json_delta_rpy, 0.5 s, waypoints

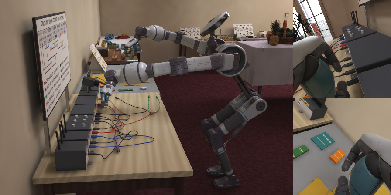R 780 -384 227, 0 -1 -100, 93 37 0, 4, tips 24 41 134, 26 76 136, 8 54 93. L 996 509 67, 24 37 -90, 10 -93 -36, 12, tips 24 -35 133, 26 -81 135, 9 -54 93. Base. Camera 878 2300 702, -8 -95 -30, -100 9 0

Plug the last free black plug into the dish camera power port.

{"right": {"position": {"x": 0.0, "y": 0.2, "z": -0.4}, "rotation": {"roll": 0.0, "pitch": 0.2, "yaw": -0.2}, "thumb": {"thumb_x": 0.0, "thumb_y": 0.1, "thumb_z": 0.0}, "index": {"index_x": 0.6, "index_y": 0.2, "index_z": -0.5}, "middle": {"middle_x": 0.0, "middle_y": -0.4, "middle_z": -0.6}}, "left": {"position": {"x": -37.9, "y": -87.0, "z": 40.0}, "rotation": {"roll": -4.5, "pitch": -0.9, "yaw": -12.4}, "grip": 0.11, "thumb": {"thumb_x": -0.4, "thumb_y": -0.2, "thumb_z": 0.1}, "index": {"index_x": -0.1, "index_y": -0.5, "index_z": 0.0}, "middle": {"middle_x": 0.0, "middle_y": 0.0, "middle_z": -1.0}}, "base": {"forward": 0.1, "left": 0.0, "turn_left": 0.0}}
